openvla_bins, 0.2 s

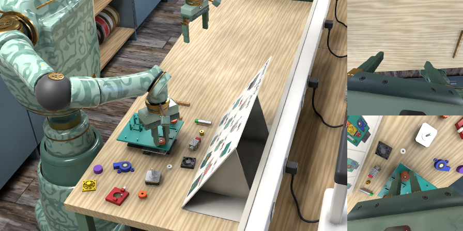R -37 71 1513, 6 79 61, -87 34 -35, 22. L 83 -307 1863, 7 79 61, -60 52 -61, 110. Base. Camera 1055, -6 -79 -61

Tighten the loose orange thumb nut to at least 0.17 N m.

128 128 128 128 128 128 27 128 128 128 128 128 128 255 128 128 128
